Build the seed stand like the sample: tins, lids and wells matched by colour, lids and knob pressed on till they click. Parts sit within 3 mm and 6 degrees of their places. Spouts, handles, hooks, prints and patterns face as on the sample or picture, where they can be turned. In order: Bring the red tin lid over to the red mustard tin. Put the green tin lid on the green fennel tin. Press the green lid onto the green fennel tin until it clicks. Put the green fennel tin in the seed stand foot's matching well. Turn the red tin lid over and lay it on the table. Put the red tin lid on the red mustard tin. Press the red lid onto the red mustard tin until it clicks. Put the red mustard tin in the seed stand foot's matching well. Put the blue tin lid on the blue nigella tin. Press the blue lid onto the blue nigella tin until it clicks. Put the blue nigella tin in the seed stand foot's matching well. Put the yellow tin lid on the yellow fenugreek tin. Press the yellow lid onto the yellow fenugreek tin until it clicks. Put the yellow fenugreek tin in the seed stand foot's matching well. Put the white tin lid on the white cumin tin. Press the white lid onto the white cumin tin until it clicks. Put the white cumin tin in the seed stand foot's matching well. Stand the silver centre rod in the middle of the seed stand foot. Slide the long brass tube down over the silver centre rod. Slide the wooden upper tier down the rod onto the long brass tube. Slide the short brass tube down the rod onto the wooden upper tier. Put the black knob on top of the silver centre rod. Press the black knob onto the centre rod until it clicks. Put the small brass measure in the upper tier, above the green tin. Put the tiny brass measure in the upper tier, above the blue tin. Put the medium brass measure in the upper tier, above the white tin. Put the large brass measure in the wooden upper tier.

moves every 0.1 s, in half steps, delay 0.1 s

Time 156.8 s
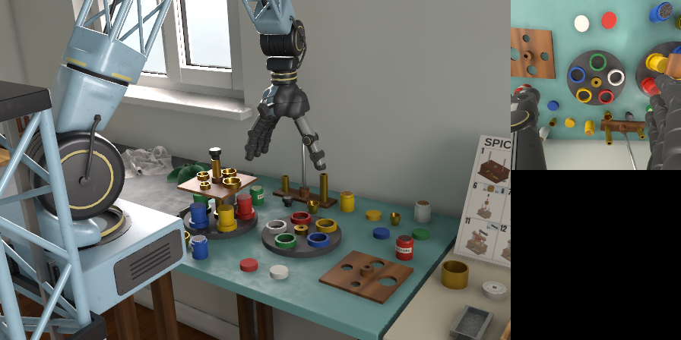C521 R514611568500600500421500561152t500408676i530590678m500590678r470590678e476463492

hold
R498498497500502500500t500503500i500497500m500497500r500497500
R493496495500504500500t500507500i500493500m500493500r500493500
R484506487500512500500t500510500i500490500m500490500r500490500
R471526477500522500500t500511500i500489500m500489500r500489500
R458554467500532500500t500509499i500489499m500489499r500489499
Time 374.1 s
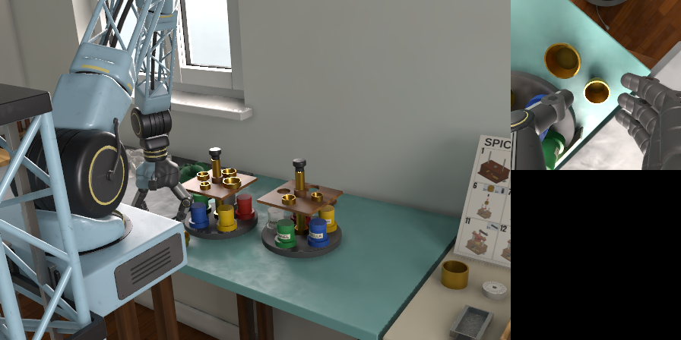C521 R430661591500600500400500504062t500456675i530542678m500542678r470542678e453489543

R500518500t500511500i500488500m500489500r500488500
Rt500511500i500489500m500489500r500489500
Rt500502500i500499500m500499500r500499500
Rt500505499i500498499m500498499r500498499
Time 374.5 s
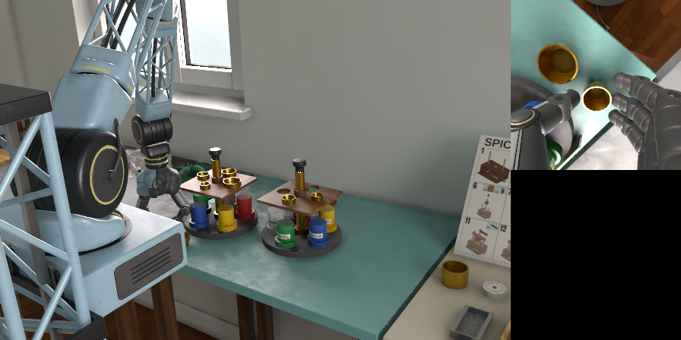C521 R430666591500600500400500504040t500467675i530530678m500530678r470530678e452492546

Rt500506498i500498499m500497499r500498499
hold
R500498500t500506499i500497500m500495500
R502484499500502500500m500494499r500498500
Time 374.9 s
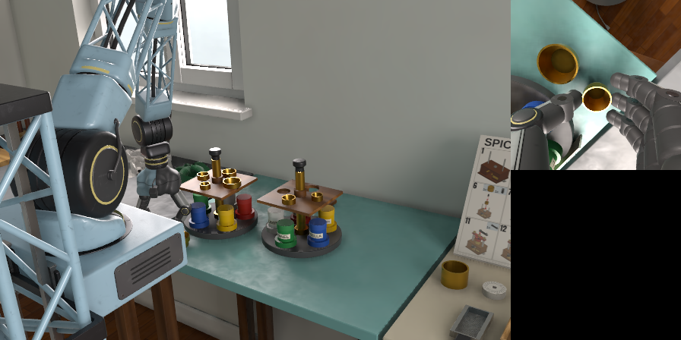C521 R430666591500600500400500504037t500470675i530527677m500531678r470527677e452492546

R503466498i500498500
R511436494500508500500t500505499m500492498r500498500
R523412490500516500500i500498500r500498500
R545396482500532500500
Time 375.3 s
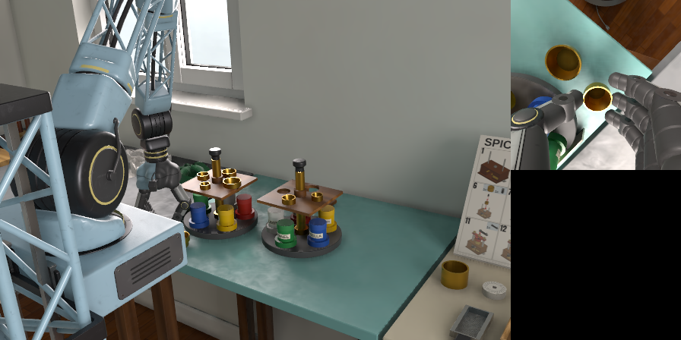C521 R431659590500600500400500506036t500471675i530525677m500531678r470525677e453488541

R564396475500546500500m500491498
R587404472500560500500t500505499r500499500
R600418469498570501500
R614434473498580501500
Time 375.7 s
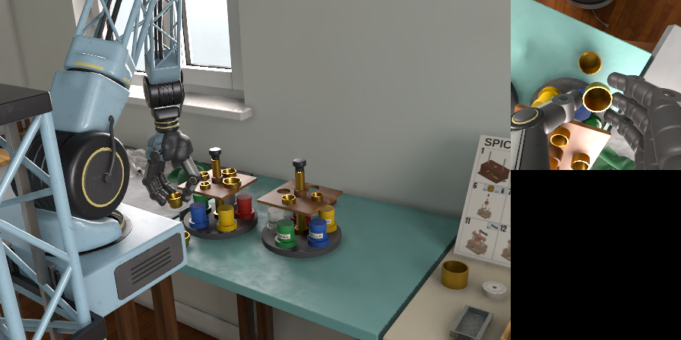C521 R444638586501600501407500536036t500471675i530524677m500531678r470524677e457473523

R621450478498586501500
R625464488500588500500
R626476495500588500500
R626488502499588498500
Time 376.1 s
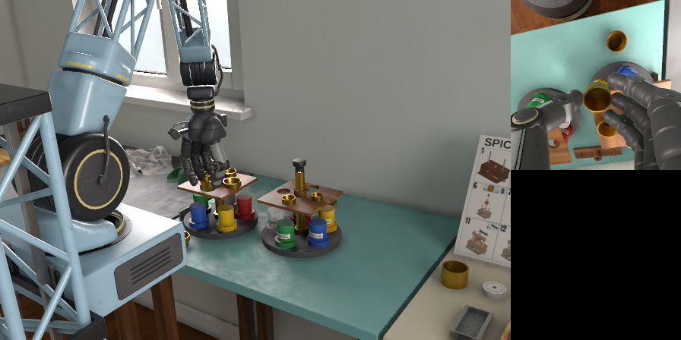C521 R468627581500600501443499582036t500471675i530524677m500531678r470523677e461466510

R626498510499586498500
R623508520499584498500
R618514527500582500500
R601520527500570500500
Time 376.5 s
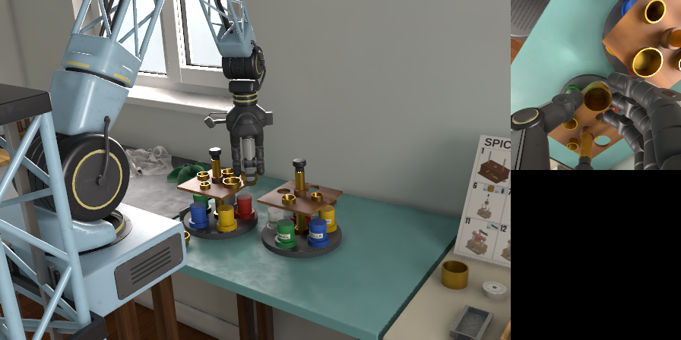C521 R494626583500600500502500600036t500471675i530524677m500531678r470523677e466470512

R580522524500556497500
R552520517500536497500
R530516512500520497500
R512510506502508499500
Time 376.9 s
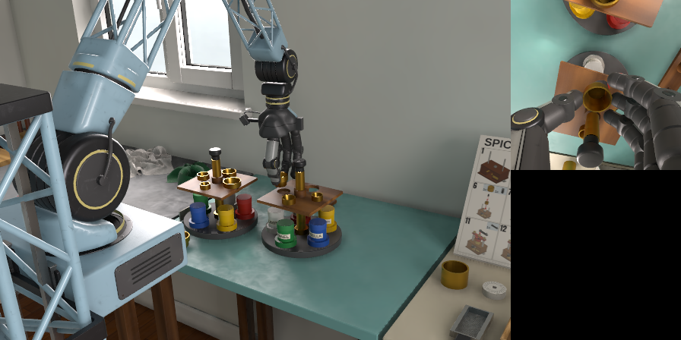C521 R511630588499600500542501591036t500471675i530524677m500531678r470523677e472476519

hold
hold
hold
R499502498
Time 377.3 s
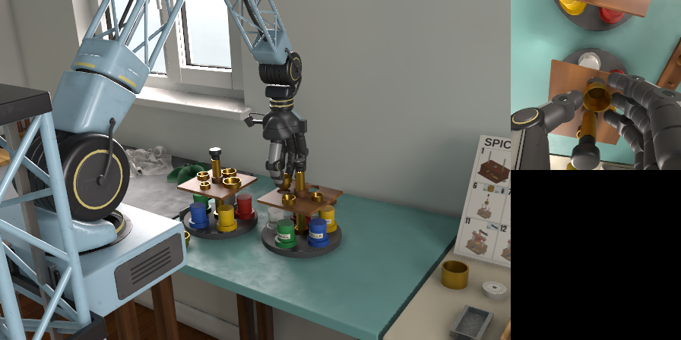C521 R513631588500600500546500589036t500471675i530524677m500531678r470523677e472478521

R497504500
R497508500
R497510500
R499514498
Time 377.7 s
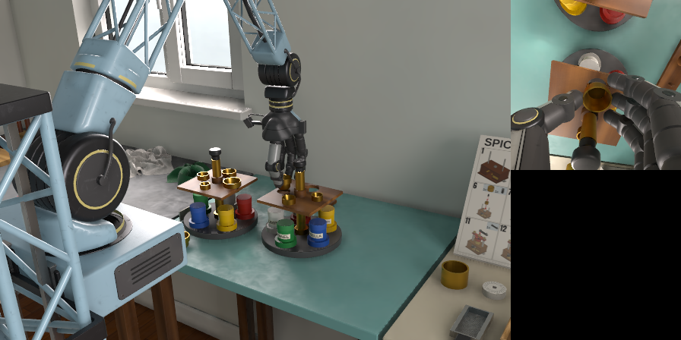C521 R512632588500600500546500589036t500471675i530524677m500531678r470523677e472478521

R500514500
R501514502
R501512502
hold
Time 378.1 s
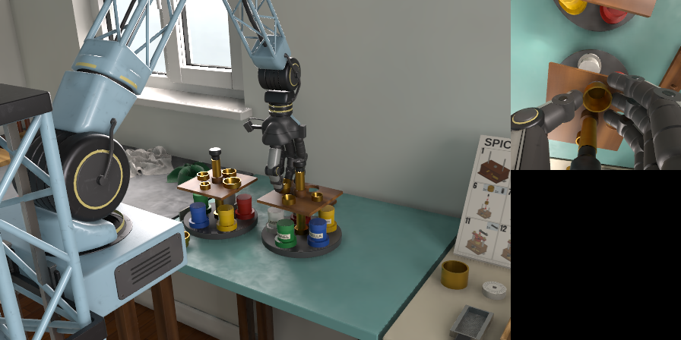C521 R512635589500600500546500589036t500471675i530524677m500531678r470523677e473480523

R502502499
hold
R500500500500502500500
hold
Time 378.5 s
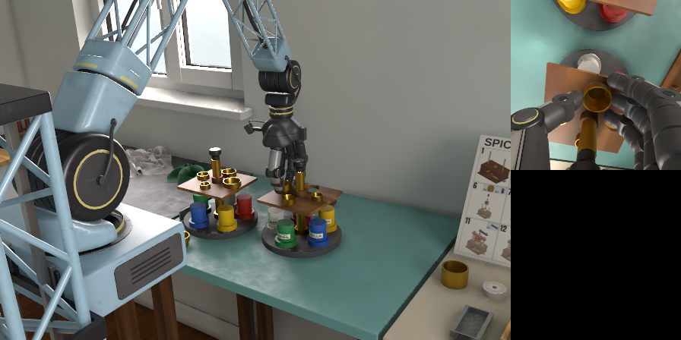C521 R512636588500600500546500589036t500471675i530524677m500531678r470523677e474480523

hold
R502502499t500504500i500499500m500493499
R502504499t500501500i500499500m500498500
R500506500t500499500i500501500m500501500
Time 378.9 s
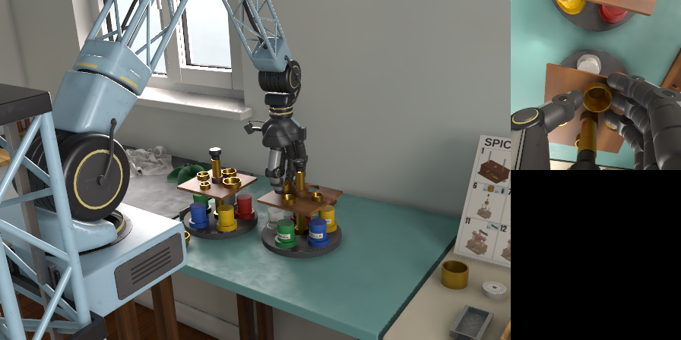C521 R512636589500600500546500589036t500471675i530524677m500531678r470523677e473480523

R500504500r500501500
R500502500i500502500m500501499r500502500
Rt500499500i500502500
Rt500497500i500504500m500503500r500504500
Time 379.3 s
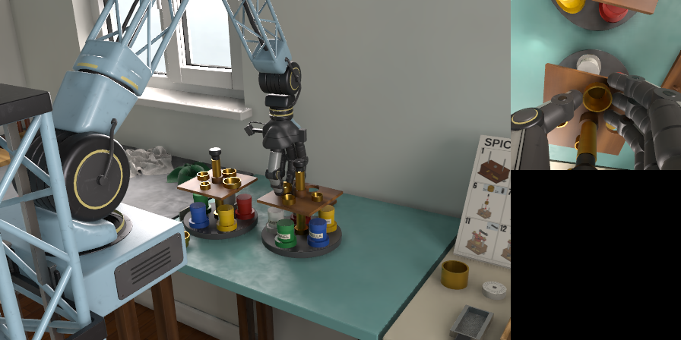C521 R512637588500600500546500589039t500470676i530524677m500532678r470524677e474480523

R499498498t500493500i500510500m500506500r500509500
R496488498500502500500t500489500i500513501m500509500r500513501
R490476497500506500500t500487500i500514501m500511500r500515501
R472462497500518500500t500487500i500514501m500511500r500514501
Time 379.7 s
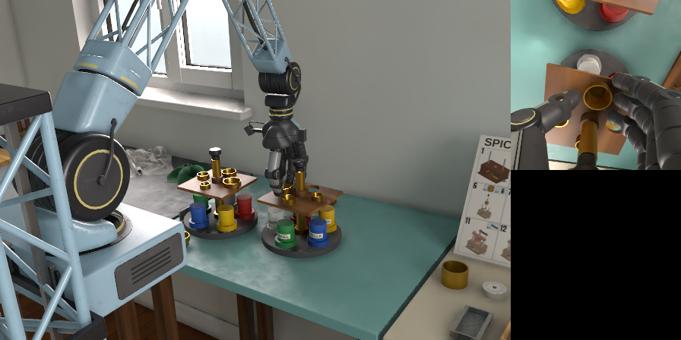C521 R512637588500600500547500588050t500464676i530532678m500537678r470532677e473480523

R451456493500530500500i500510500r500510500
R423458490500548500500m500503500
R399466485500564500500
R388476484500572500500
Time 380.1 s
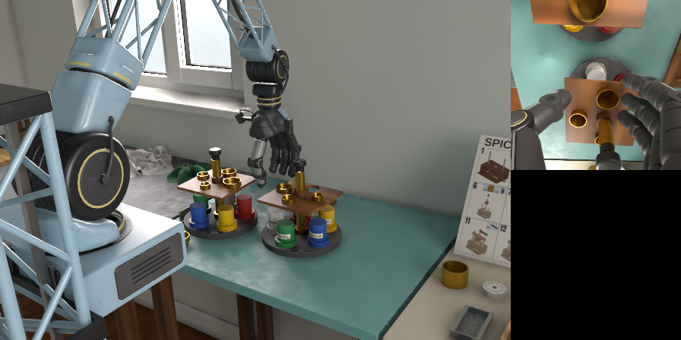C521 R503628587500600501564499577071t500453676i530546678m500547678r470545678e464473520

R387486483498572501500
R391496484498570501500
R394504485498568501500
R391512484498568501500
